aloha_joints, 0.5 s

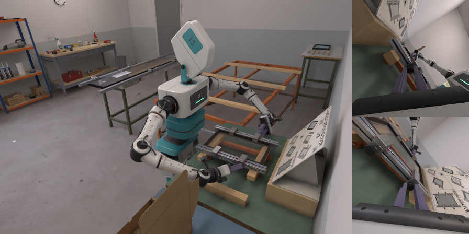R joints 60 72 -86 97 -13 43 -153, 480 -189 99, 29 91 -30, 71 0 71, 23. L joints 70 52 -109 66 12 78 -61, 481 174 96, 1 -100 0, -39 0 92, 23. Torso joints 377. Base. Camera 773 -1075 880, -53 71 -47, 81 58 -5
[1.218, 0.910, -1.897, 1.145, 0.208, 1.361, -1.056, 0.18, 1.054, 1.258, -1.501, 1.686, -0.234, 0.747, -2.673, 0.18, 0.377, 0.000, 0.000, 0.000]

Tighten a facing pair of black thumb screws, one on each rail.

[1.116, 0.929, -1.710, 1.153, 0.086, 1.344, -1.882, 0.13, 1.370, 1.011, -1.742, 1.323, -0.361, 1.198, -1.675, 0.14, 0.376, 0.000, 0.000, 0.000]
